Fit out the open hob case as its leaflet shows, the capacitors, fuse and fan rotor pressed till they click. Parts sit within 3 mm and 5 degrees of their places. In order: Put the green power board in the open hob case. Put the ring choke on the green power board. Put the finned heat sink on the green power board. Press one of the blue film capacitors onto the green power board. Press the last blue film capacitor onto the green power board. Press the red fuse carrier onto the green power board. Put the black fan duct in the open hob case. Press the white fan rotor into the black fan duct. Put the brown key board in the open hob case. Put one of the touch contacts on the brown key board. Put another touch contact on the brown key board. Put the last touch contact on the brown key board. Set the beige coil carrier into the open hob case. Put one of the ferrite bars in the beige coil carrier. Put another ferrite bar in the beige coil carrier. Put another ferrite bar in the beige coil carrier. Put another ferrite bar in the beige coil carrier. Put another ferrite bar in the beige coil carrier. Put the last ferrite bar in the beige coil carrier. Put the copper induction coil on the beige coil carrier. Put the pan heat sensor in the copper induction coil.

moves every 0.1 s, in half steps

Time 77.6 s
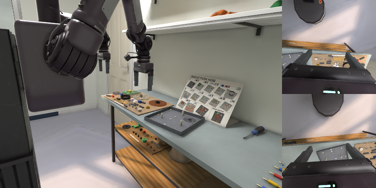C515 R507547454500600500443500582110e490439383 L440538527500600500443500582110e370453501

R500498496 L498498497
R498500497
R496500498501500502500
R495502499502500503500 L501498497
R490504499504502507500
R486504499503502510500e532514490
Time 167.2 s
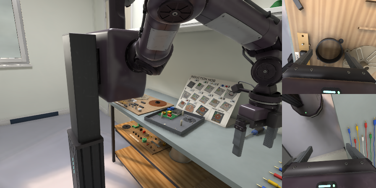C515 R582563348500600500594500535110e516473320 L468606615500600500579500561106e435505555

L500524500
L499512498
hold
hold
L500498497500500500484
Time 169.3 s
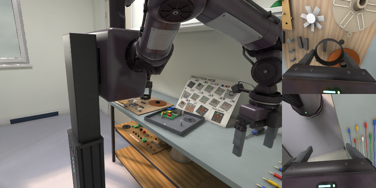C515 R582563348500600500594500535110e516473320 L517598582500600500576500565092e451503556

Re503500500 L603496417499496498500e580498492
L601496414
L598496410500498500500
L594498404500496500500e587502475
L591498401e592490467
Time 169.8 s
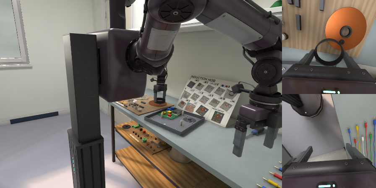C515 R583563348500600500594500535110e516473321 L542597560500600500574500567092e473503552

L587496401500498500500e591494459
L585494398499496498500e587498453
L579498394e585494447
L579496394502498499500e586498439
L578496393500498500500e587506429
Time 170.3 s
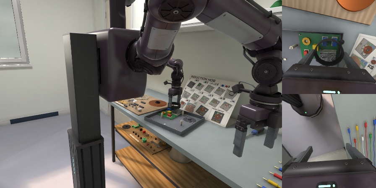C515 R583563347500600500594500535110e516473321 L568597529500600500572500569092e497501539

L576498392500496500500
L572496397
L565500405499498498500
L551514427499498498500
L535530448
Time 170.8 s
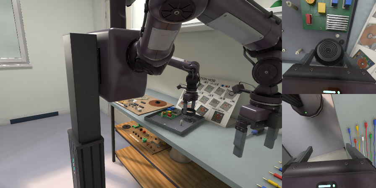C515 R583563347500600500594500535110e516473321 L586599504500600500570500571092e515506516

L516536474
L504530492
L499516498
hold
hold
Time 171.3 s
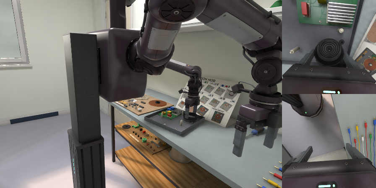C515 R583563348500600500594500535110e516473321 L588605502500600500570500571092e518510510

L496496501
hold
L496500501
L496502501
hold
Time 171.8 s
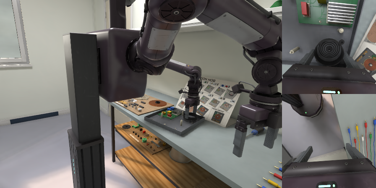C515 R583563347500600500594500535110e516473321 L588605502500600500570500571092e518510510

hold
hold
hold
L496498501
L492498503
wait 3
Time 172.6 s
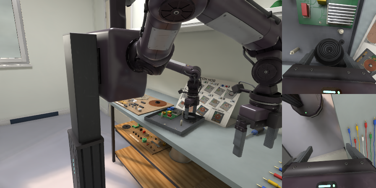C515 R583563347500600500594500535110e516473321 L588605502500600500570500571092e518510511

L497506500
L498516501
L498520501
L496516501
L496508501
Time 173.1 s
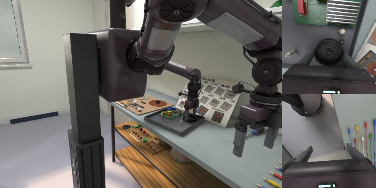C515 R583563347500600500594500535110e516473321 L588609502500600500570500571092e518513509

L496502501
hold
hold
L497500500500500500507
hold
hold
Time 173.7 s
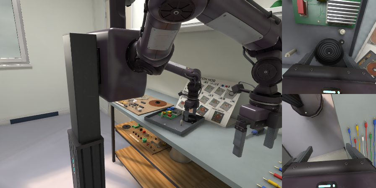C515 R583563347500600500594500535110e516473321 L588609502500600500570500571092e518513508

hold
hold
hold
L494498499
hold
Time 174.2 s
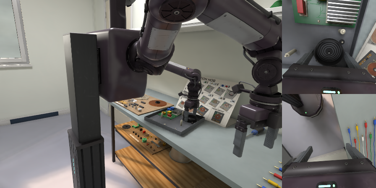C515 R583563347500600500594500535110e516473321 L588609502500600500570500571099e518513508

hold
hold
L496478501
L489460508
L458462535500502500500
L428472561500504500500e448466599
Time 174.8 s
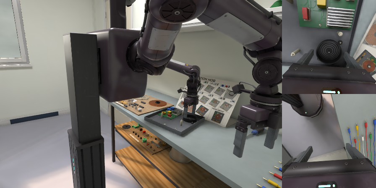C515 R583564347500600500594500535110e516473321 L585603505500600500571500571099e515509516

L409484579500504500500e432472605
L399492586498504501500e422480597
L397496586498506501500e415484588
L398496585500506500460e410484577
L401496585500506500460
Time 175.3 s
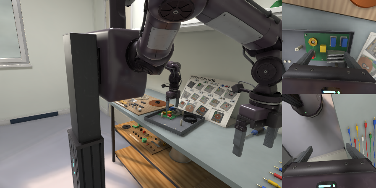C515 R583563348500600500594500535110e516473321 L559601528500600500574500567099e492502543

L399498586500504500460
L399498586500504500460
L399498589500506500460
L399496586498506501473e411486524
L399496586501504502500
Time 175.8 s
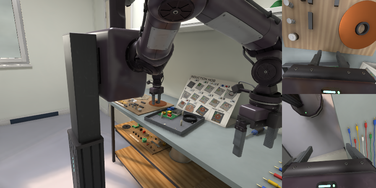C515 R583563347500600500594500535110e516473321 L534601549501600500577500564048e464500555

L399496586501504502500
L399498586500506500500
L401500588500506500500
L401502588500504500500
L406504582500504500500e441500493
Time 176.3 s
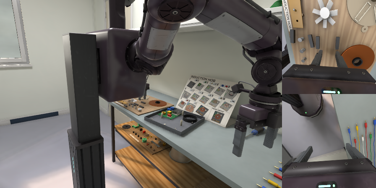C515 R582563348500600500594500535110e516473321 L504600576500600500580500560042e440500556

L413504574501504502500
L426502562501504502500
L442504549
L458504535502502499500
L472502523
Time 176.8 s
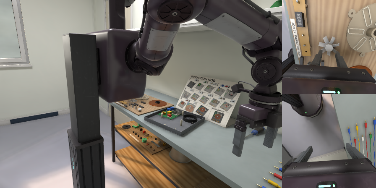C515 R582563348500600500594500535110e516473321 L486602592500600500582500557042e430501554

L485500510
hold
hold
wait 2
L502498499
L503498498
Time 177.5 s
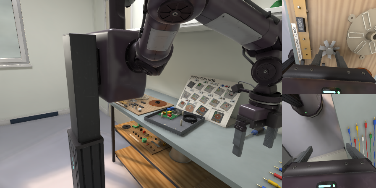C515 R582563348500600500594500535110e516473321 L485602593500600500582499557042e430501554

hold
hold
hold
L499510498
L500522500
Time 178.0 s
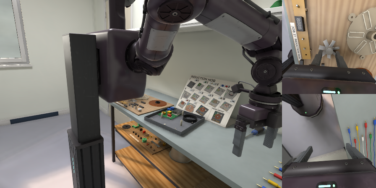C515 R582563348500600500594500535110e516473321 L485604593500600500582500557042e430501554

L500526500
L499520498
L497510500
hold
hold
L499498498500500500460
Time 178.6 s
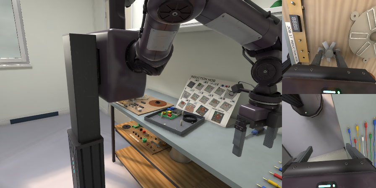C515 R582563348500600500594500535110e516473321 L485607593500600500582500557042e432503554

L499498498500500500460
L499498498500500500460
hold
L499500498500500500466
hold
hold
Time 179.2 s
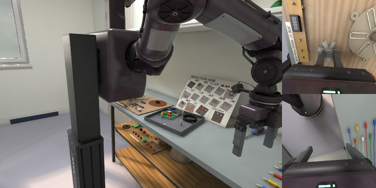C515 R582563348500600500594500535110e516473321 L485607593500600500582500557025e432503554

hold
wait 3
L504482492
L514466482
L544466459
L575478432
